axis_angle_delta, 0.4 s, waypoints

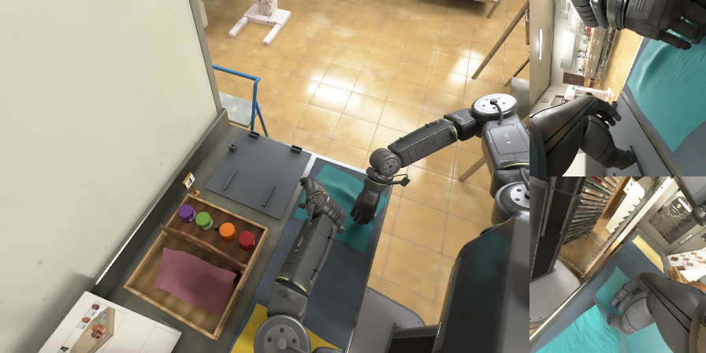R 318 -217 18, 0 3 -100, -9 100 3, 12, tips 12 27 104, 18 52 105, 3 52 105, -11 52 103, -23 54 92. L 504 -143 111, 50 2 -87, -9 100 -3, 50, tips 13 -8 104, 18 -70 105, 3 -71 105, -11 -71 102, -23 -73 92. Base. Camera 391 239 857, 29 -44 -85, -86 -51 -3

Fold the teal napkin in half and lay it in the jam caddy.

right position: 0.0 0.0 1.0; gripper: 1.3; thumb: 0.0 -0.1 0.0; index: 0.0 0.0 0.0; middle: 0.0 0.0 0.0; ring: 0.0 0.0 0.0; little: 0.0 0.0 0.0
left gripper: 5.0; thumb: 0.0 0.0 0.0; index: 0.0 0.0 0.0; middle: 0.0 0.1 0.0; ring: 0.0 0.0 0.0; little: 0.0 0.0 0.0
base: 0.0 0.0 0.0
